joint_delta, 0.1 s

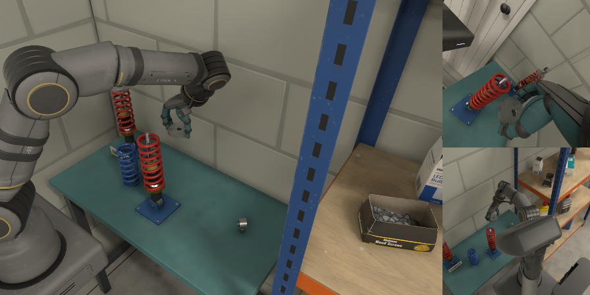R joints 43 24 24 85 26 84 -113, 457 -76 297, 2 0 -100, 5 100 0, 50, tips 13 9 105, 18 70 105, 3 71 105. Torso joints 519. Base. Camera -43 -564 785, 64 46 -62, 59 -81 1

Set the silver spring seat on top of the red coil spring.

R495404530599527508479485t502526496i499483498m501490499 B500500500
